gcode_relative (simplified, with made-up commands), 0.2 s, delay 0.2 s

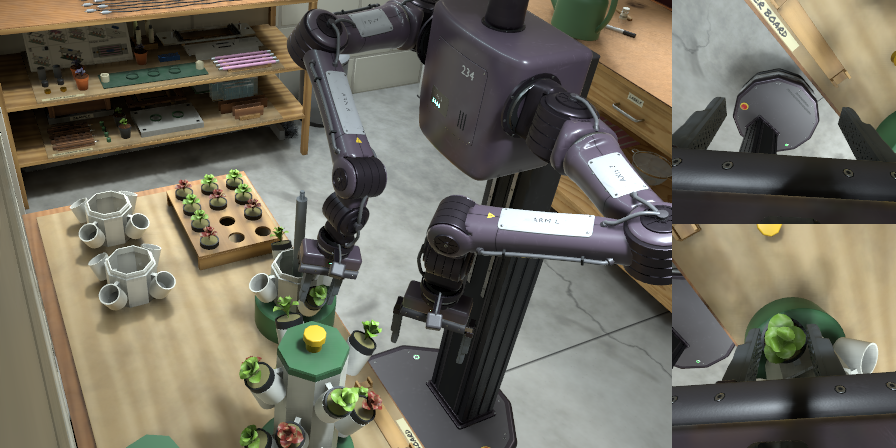R 442 92 161, 18 -6 -98, 92 -34 19, 43. L 324 304 189, 0 0 -100, 69 -72 0, 110. Base. Camera 926 983 1138, -39 -68 -62, -89 44 8

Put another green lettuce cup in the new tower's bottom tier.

T1 G91 G1 X0.0 Y0.0 Z0.0 A0.0 B0.0 C0.0 S37.0
